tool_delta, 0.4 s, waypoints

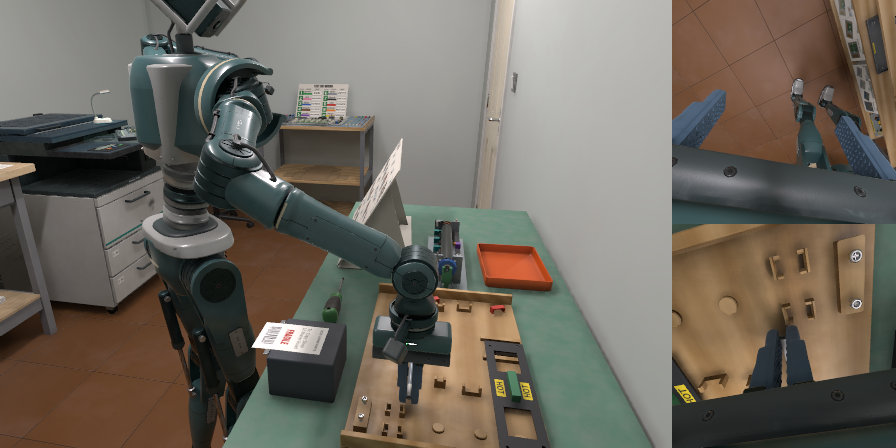R 109 498 580, 1 100 0, -98 1 20, 7. L -280 262 1588, 0 100 0, 62 0 -78, 110. Base. Camera 532, 0 35 94, 100 1 0

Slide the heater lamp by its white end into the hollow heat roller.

R498495478500500500493 L500500500
